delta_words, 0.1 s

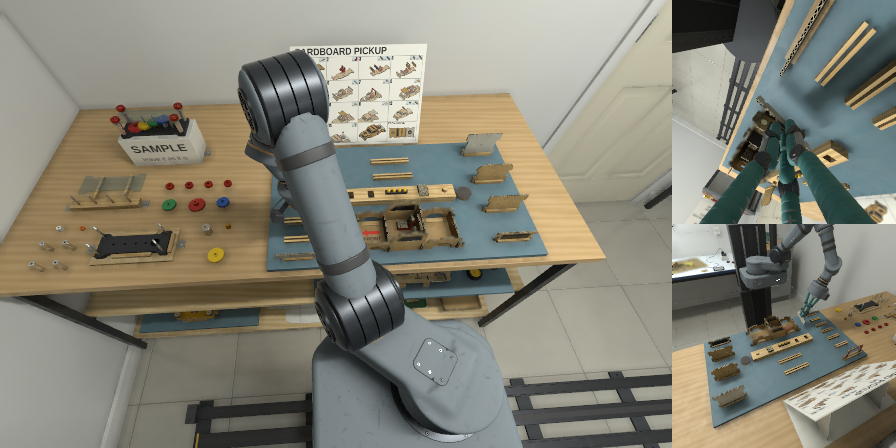R 2 688 441, 44 90 -3, -88 43 18, 9. Base. Camera 775, 0 84 54, 100 0 0

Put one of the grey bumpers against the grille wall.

R right 16 down 5 away 2 tipnear 2 ccw 10 tipright 3 close 2
